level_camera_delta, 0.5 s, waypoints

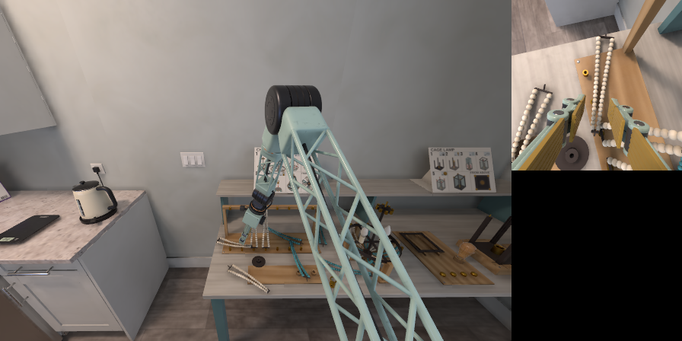R -66 775 739, -31 95 11, 38 1 93, 42. Base. Camera 881, 0 42 91, 100 0 0

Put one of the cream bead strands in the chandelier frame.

R468573517504499501500 B500500500
